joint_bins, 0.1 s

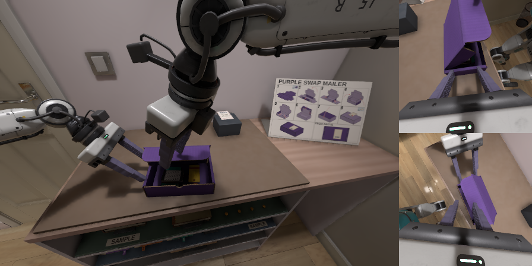R joints 129 15 -98 103 -61 66 22, 379 73 208, 18 30 -94, 90 -44 3, 43. L joints 107 67 -109 106 -54 62 -57, 445 195 78, 5 -60 -80, -100 -8 0, 70. Torso joints 250. Base. Camera 156 2 435, 81 2 -59, 3 -100 0

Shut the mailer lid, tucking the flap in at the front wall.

121 125 130 116 129 136 95 103 128 128 128 128 128 128 128 139 128 128 128 128
